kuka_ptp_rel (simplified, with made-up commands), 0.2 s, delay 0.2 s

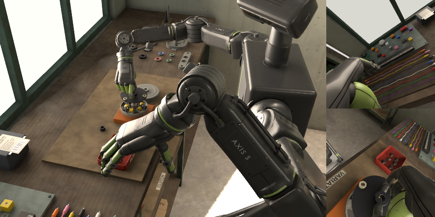R joints 77 51 -82 70 121 -84 -75, 484 -276 119, -16 -1 -99, -5 100 0, 13, tips 17 27 107, 17 65 108, 6 45 63, -10 42 56, -22 42 51. L joints 33 101 15 106 104 -97 19, 327 440 457, 0 0 -100, -100 0 0, 96, tips 15 12 123, 21 -106 124, 4 -106 125, -13 -107 122, -28 -104 102. Torso joints 397. Base. Camera 227 951 976, 9 -80 -59, -99 -12 1

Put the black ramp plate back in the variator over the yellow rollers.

R: PTP_REL {A1 -0.17, A2 -0.20, A3 0.00, A4 -0.39, A5 -0.05, A6 0.05, A7 -0.26}
R: GRIP(0.0)
